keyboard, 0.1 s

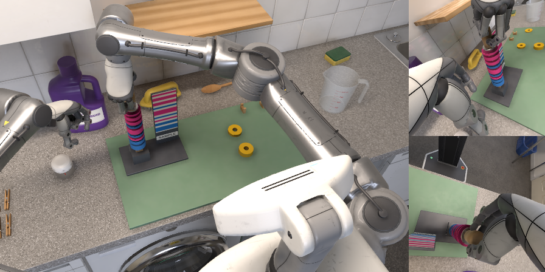R -186 753 758, -3 89 46, -6 46 -89, 26, tips 15 30 134, 26 70 135, 6 73 135, -11 44 66. L -311 809 662, 25 97 -9, -33 0 -94, 23, tips 15 -23 122, 17 -78 124, 7 -48 80, -11 -44 71. Camera 1054, 2 77 64, 100 -3 0

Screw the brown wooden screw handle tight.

R> w1 e12 x15 thumb -1 -5 2 index 1 3 1 middle 0 2 1 ring 0 0 -1 L> x1
